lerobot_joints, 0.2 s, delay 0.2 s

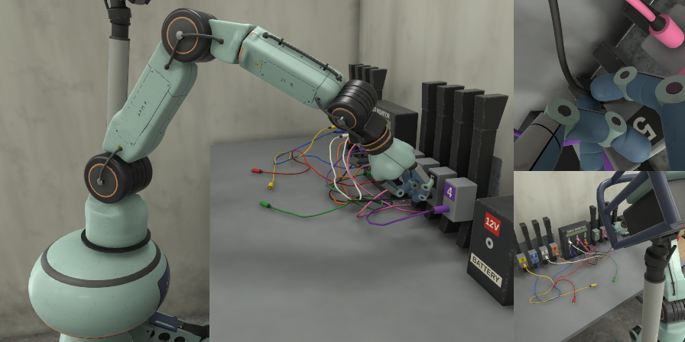R joints 26 20 89 39 33 -58, 605 -215 95, 58 3 -81, 81 9 58, 15, tips 0 28 102, 8 -3 135, -8 -5 134. Torso joints 140. Base. Camera 201 -946 447, 9 94 -33, 99 -12 -6
{"j1.pos": 26.1, "j2.pos": 20.2, "j3.pos": 89.0, "j4.pos": 39.2, "j5.pos": 33.4, "j6.pos": -57.8, "grip.pos": 10, "thumb_x.pos": 0.0, "thumb_y.pos": 28.1, "thumb_z.pos": 102.3, "index_x.pos": 8.4, "index_y.pos": -3.0, "index_z.pos": 134.9, "middle_x.pos": -7.9, "middle_y.pos": -4.9, "middle_z.pos": 134.0, "t1.pos": 139.7, "forward.pos": 0.0, "left.pos": 0.0, "turn_left.pos": 0.0}

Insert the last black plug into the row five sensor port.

{"j1.pos": 26.2, "j2.pos": 19.5, "j3.pos": 90.0, "j4.pos": 39.4, "j5.pos": 33.1, "j6.pos": -58.2, "grip.pos": 3, "thumb_x.pos": 0.0, "thumb_y.pos": 16.0, "thumb_z.pos": 113.9, "index_x.pos": 2.3, "index_y.pos": 1.6, "index_z.pos": 128.6, "middle_x.pos": -1.5, "middle_y.pos": 2.4, "middle_z.pos": 128.5, "t1.pos": 139.7, "forward.pos": -0.1, "left.pos": 0.0, "turn_left.pos": 0.0}
